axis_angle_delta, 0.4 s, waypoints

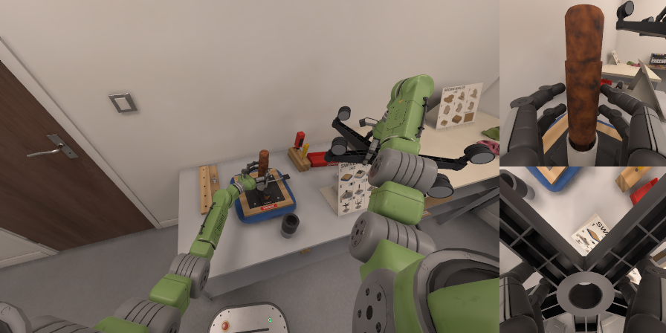R 584 -551 1091, 0 0 -100, 86 -51 0, 118, tips 17 -64 145, 18 70 144, -18 46 146, -18 -40 146. L 691 -132 929, 64 -77 0, -77 -64 0, 51, tips 18 33 147, 18 -34 146, -18 -34 147, -18 34 147. Base. Camera 118 -13 1545, 70 -7 -71, -10 -100 0

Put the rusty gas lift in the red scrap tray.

right position: 0.0 0.0 0.5; rotation: -0.94 0.34 0.00 0.8; gripper: 10.3; thumb: 0.2 5.5 -0.5; index: -0.7 -7.2 -0.6; middle: -0.4 -7.5 -4.0; ring: -0.3 6.9 -3.8
left position: -0.1 0.1 0.1; gripper: 2.7; thumb: 0.0 -5.4 -3.3; index: 0.0 6.7 -5.1; middle: 0.0 6.7 -5.1; ring: 0.0 -6.7 -5.0
base: 0.0 0.0 0.0
